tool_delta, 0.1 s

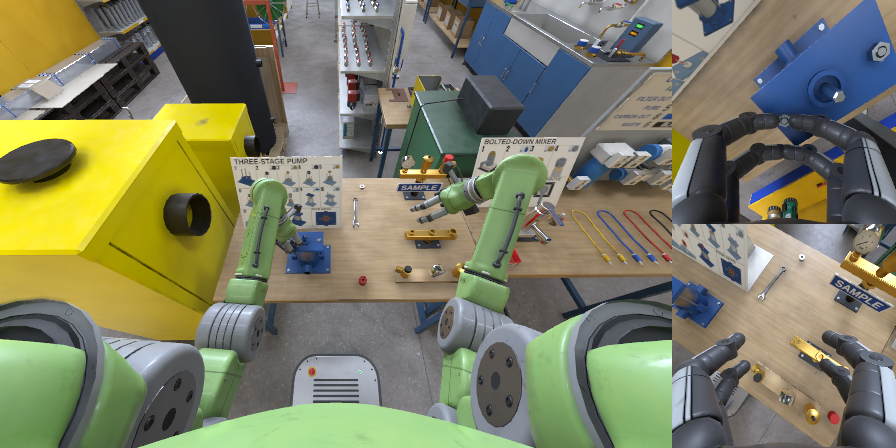R 281 519 427, -28 87 41, 82 0 57, 86, tips 19 -51 147, 18 51 147, -18 51 147, -18 -50 147. L -167 666 379, 0 100 0, 77 0 -64, 8, tips 19 12 130, 18 -12 131, -18 -5 129, -18 5 128. Base. Head 0 55. Camera 808, 0 82 57, 100 0 0

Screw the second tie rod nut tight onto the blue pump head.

R500500500500500500501t500500500i500500500m500501500r500499500 L501494501500500539492t500486490i500523484m500520486r500481486 B500500500
